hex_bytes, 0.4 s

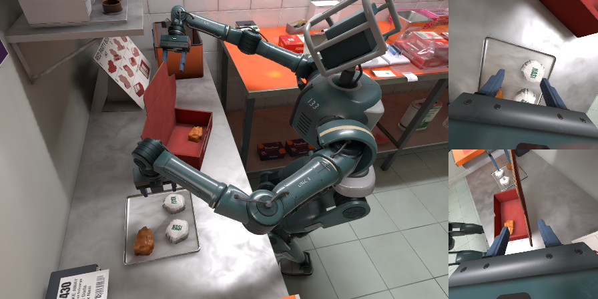R -186 535 977, -9 68 -73, -99 2 14, 59. L -176 679 492, -4 98 20, 97 -1 25, 75. Base. Camera 1588, 2 71 70, 100 -3 0

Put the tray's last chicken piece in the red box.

80080080080080080075838656C81583D8006B1523800800800
